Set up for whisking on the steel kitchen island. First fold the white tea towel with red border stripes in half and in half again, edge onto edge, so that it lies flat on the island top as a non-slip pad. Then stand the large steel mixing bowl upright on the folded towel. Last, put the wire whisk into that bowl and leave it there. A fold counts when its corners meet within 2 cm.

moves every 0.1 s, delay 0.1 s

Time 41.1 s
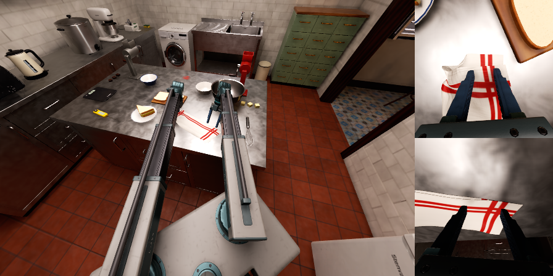C552 R508670410473588462582500442060e525614408 L441673447473594521556498583039e458614408

L507486492519485499500
L509487485523479491500
L511490481521476483500
R499498499 L512495480517475476500
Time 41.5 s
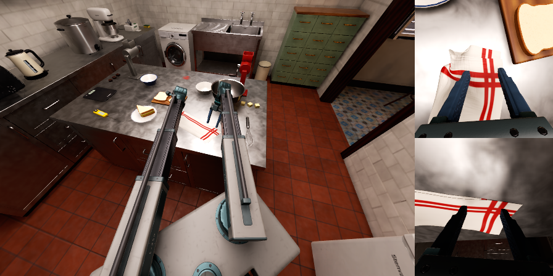C552 R508670410473588462582500442060e525614408 L445669442474588540529467590050e460614391

L513497480513475472500
L513497480510476471500
L513498480506476470500
L512498480502476469500
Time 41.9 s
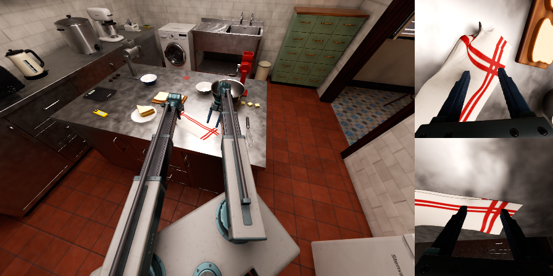C552 R508670410473588462582500442060e525614408 L451669434495587548478452585050e454614378

L512499480498476469500
L512499480494476470500
L512501481489475473500
L511503483485476477500
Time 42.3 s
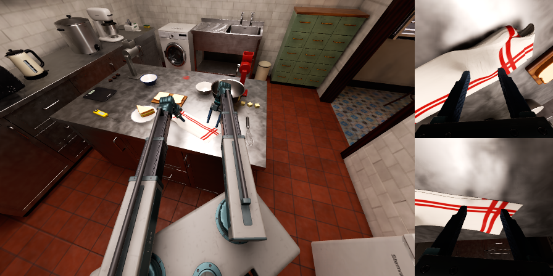C552 R508670410473588462582500442060e525614408 L456670426517588544432479570050e447614373

L506506489484483487500
L501507495486490496500
L500504499491496500500
hold
